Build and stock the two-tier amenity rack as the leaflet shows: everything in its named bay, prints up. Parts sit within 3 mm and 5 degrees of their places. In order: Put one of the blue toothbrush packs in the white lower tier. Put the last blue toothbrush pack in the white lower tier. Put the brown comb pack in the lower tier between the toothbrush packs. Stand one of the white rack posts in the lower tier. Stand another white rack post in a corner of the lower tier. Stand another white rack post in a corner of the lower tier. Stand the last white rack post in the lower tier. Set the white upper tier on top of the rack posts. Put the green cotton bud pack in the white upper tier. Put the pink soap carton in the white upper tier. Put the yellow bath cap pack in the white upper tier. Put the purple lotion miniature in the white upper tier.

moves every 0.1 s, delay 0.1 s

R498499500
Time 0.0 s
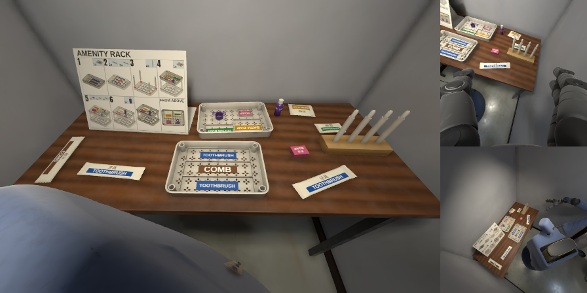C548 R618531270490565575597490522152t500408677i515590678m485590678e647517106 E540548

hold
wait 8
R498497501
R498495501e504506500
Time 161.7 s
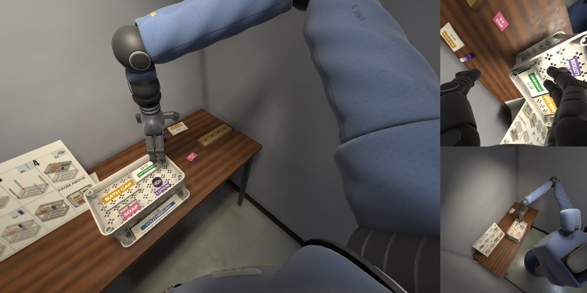C547 R442618368486598514514516402129t500423677i515575678m485575678e554502381 E485547

R532513532503523506500t500506500i500489500m500489500e538518504
R527524530501523504500t500507500i500488500m500488500e529524506
R520534527495523500500t500508500i500488500m500488500e512528508
R514540524489523495500t500508500i500488500m500488500e495530510
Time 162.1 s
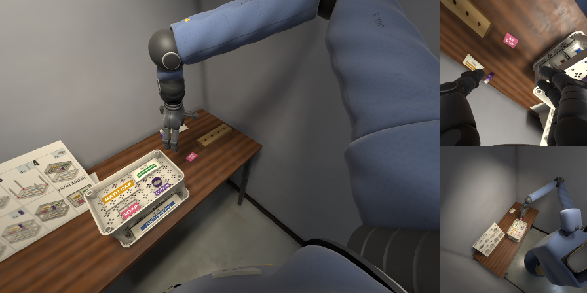C547 R455623383484596521481518403108t500430677i515561678m485561678e569508383 E485547

R508545520485522489500t500509500i500488500m500488500e470522509
R503545518482520484500t500509500i500495500m500495500e448511506
R499543515483517483500t500509500i500495500m500495500e441512505
R498540513486514485500t500509500i500497500m500497500e442511502
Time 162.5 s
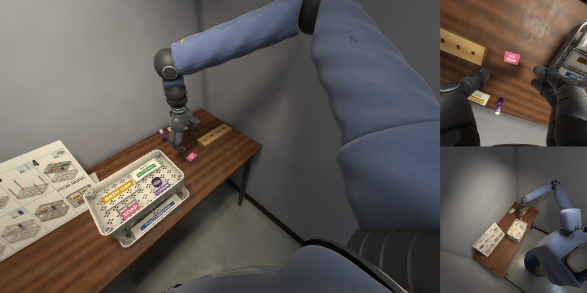C547 R460639391498600507456506410087t500439677i515549678m485549678e559516386 E485547

R500532509491509489500t500510500e453510500
R500520506495505494500t500501500i500498500m500498500
R500509502498502497500t500501500
R500503500500501499500t500501500
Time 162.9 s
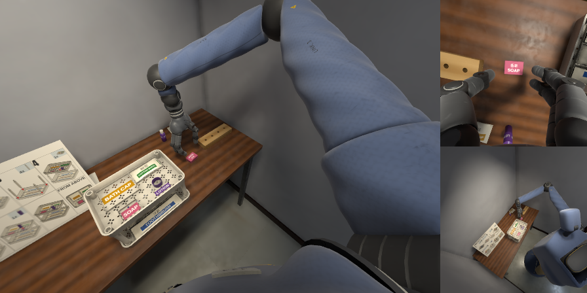C547 R461655396517598486441499420072t500451677i515545678m485545678e541520386 E485547

Rt500506500i500497500m500497500
Rt500504500i500499500m500499500
Ri500497500m500497500
Ri500501500m500501500
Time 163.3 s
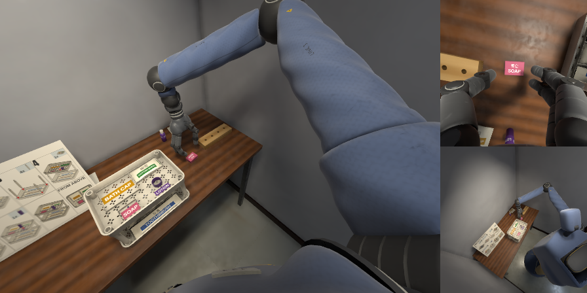C547 R460657396518597486440500420068t500453677i515544678m485544678e540521386 E485547

hold
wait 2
R502510496
R504522494
R504529494
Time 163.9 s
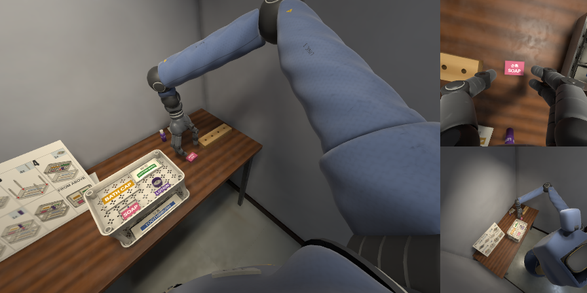C547 R460657396518597486440500420068t500454677i515544678m485544678e540522386 E485547

R502528495t500504500i500496500m500496500
R500522497t500505500i500495500m500495500e494515502
R499515497t500505500i500495500m500495500
R499505499501500500500t500505500i500495500m500495500
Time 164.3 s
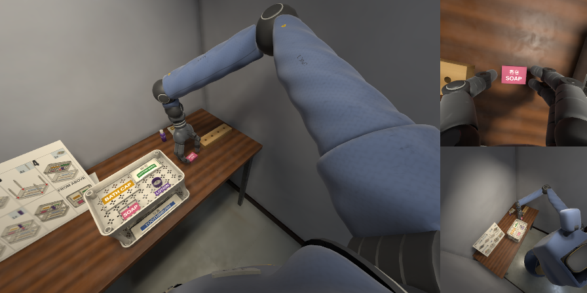C547 R462670394518597486440500420063t500456677i515542678m485542678e539530388 E485547

R500501499t500506500i500495500m500495500
Rt500506500i500495500m500495500
Rt500506500i500495500m500495500
Rt500502500i500499500m500499500
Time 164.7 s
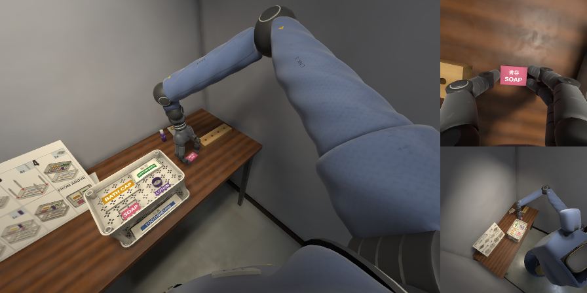C547 R462672394518597486440500420053t500462677i515537678m485537678e539531388 E485547

Rt500504499i500497499m500497499
Rt500505498
Ri500496499m500495499
R499497499t500505499
R499492498
R500484498501499500500
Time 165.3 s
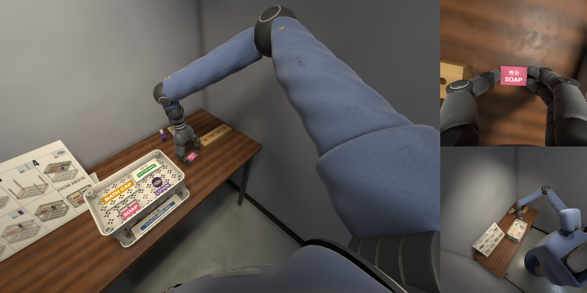C547 R462671394518597486440500420051t500463676i515536678m485537678e539531388 E485547

R500476496503495503500
R499469494505490507500
R498462489509483511500
R498455487513478513500e539462492
